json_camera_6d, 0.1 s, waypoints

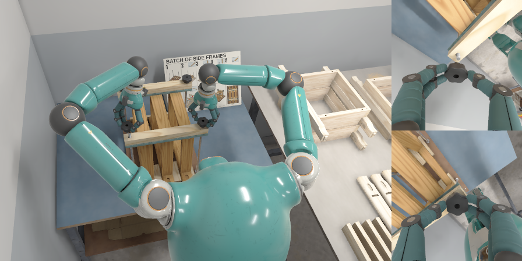R 28 -40 1326, -7 65 76, 93 31 -18, 35, tips 0 -27 145, 12 25 146, -12 26 146. L -249 -20 1237, -24 80 55, 81 48 -33, 36, tips 0 27 145, 12 -26 146, -12 -26 147. Base. Camera 1360, 7 -65 -76
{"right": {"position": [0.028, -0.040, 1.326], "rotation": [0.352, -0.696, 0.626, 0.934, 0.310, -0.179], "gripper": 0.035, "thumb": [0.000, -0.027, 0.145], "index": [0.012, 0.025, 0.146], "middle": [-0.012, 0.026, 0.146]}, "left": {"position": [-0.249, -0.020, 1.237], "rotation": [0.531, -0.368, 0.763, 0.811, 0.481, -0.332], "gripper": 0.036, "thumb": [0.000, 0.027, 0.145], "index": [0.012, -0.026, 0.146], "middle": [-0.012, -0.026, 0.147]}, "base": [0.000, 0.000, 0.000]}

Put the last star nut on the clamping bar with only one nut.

{"right": {"position": [0.029, -0.040, 1.325], "rotation": [0.354, -0.700, 0.620, 0.933, 0.311, -0.182], "gripper": 0.022, "thumb": [0.000, -0.003, 0.137], "index": [0.012, 0.008, 0.141], "middle": [-0.012, 0.008, 0.140]}, "left": {"position": [-0.248, -0.012, 1.246], "rotation": [0.529, -0.370, 0.764, 0.813, 0.477, -0.333], "gripper": 0.022, "thumb": [0.000, 0.011, 0.140], "index": [0.012, -0.014, 0.143], "middle": [-0.012, -0.013, 0.143]}, "base": [0.001, 0.000, 0.000]}
